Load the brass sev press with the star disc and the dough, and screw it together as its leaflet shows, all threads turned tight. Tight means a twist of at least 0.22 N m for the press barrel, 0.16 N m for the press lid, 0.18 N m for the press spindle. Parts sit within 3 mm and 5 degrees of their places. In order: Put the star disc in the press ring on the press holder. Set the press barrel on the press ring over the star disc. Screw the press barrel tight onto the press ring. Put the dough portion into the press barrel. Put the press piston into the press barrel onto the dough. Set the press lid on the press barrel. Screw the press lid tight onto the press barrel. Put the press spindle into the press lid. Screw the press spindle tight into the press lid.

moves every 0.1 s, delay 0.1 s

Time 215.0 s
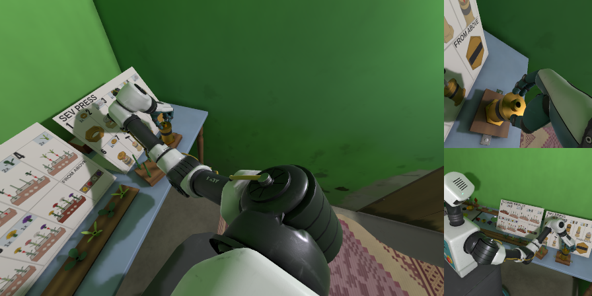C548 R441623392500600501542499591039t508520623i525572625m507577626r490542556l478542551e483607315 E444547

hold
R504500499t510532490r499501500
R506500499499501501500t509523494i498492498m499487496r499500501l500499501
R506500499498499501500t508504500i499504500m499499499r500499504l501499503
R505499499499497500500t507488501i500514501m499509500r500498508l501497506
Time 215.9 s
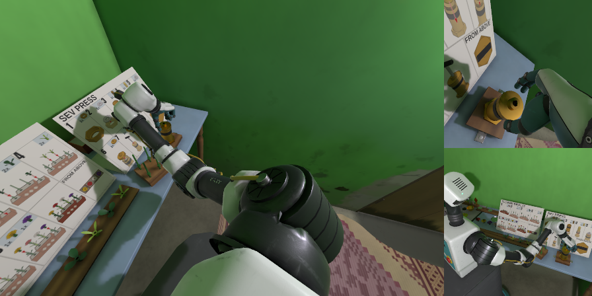C548 R442623392500600500523500597067t515506624i524588626m506588625r490541563l478539557e487609316 E444547

R501502500500461500500r500500502l500500502
R502502500500459501500r500500502
R502504500500460501500l501500502
R502504500500462501500l501500501
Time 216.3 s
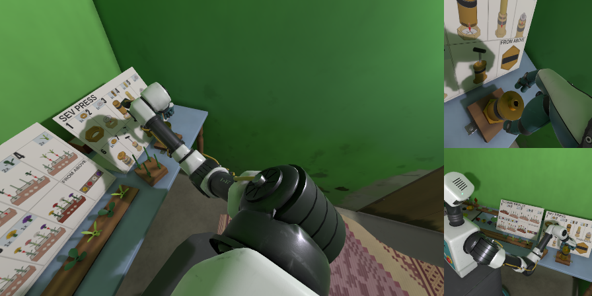C548 R442623392500600500475500597068t515506624i524588626m506588625r490541565l478539559e499614318 E444547

R501506500499468501500
R501508500499473501500
R502508500500481501500
R502506500500487501500
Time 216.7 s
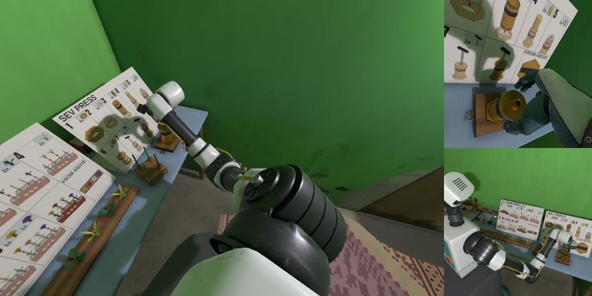C548 R441625392500600500431500573067t515506624i524588626m506588625r490541566l479539560e510613324 E444547

R502503500
R502502501500498500500
hold
hold
hold
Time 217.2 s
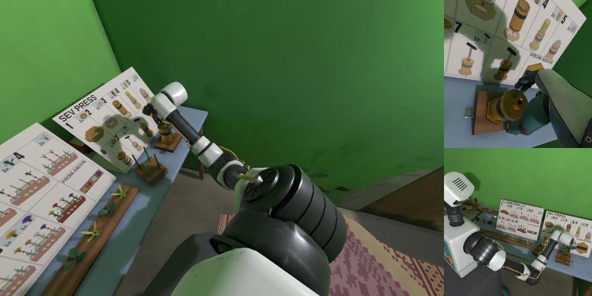C548 R441626392500600500426500567067t515506624i524588626m506588625r490541566l479539560e512613325 E444547

Rt500505500i500498499m500495500
R502501501
Ri500497500m500495500
Rt500504500i500495500m500495500
Rt500499500i500495500m500495500
